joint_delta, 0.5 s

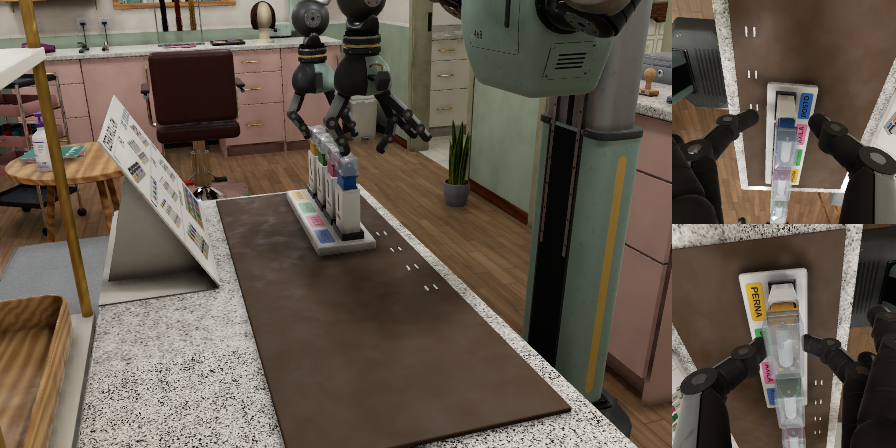R joints 123 28 -126 117 -61 19 -4, 460 -142 931, -2 0 -100, -100 2 2, 24, tips 0 -21 143, 23 78 145, 0 21 146, -23 78 145. L joints 126 37 -119 120 -71 21 -12, 457 182 977, 0 0 -100, 100 -2 0, 45, tips 0 32 145, 23 -103 129, 0 -31 147, -23 -98 133. Torso joints 685. Base. Camera 757 1137 1231, -24 -90 -37, -96 26 -3

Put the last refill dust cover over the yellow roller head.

R510503507506492512503485t500527487i500500500m500456475r500500500 L502501501502499502501501t500500500i500500500m500500500r500495495 T499 B500500500
